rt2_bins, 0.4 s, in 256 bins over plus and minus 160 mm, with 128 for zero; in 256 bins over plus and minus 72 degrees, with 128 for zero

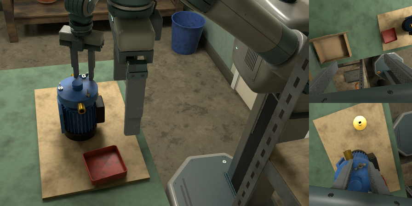R 677 -49 1044, 0 0 -100, -94 35 0, 40. L 620 452 1374, 0 0 -100, 0 -100 0, 128. Camera 698 886 1761, -21 -72 -66, -97 20 9

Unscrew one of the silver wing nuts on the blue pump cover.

0 128 128 128 128 128 125 255 128 128 128 128 128 128 0
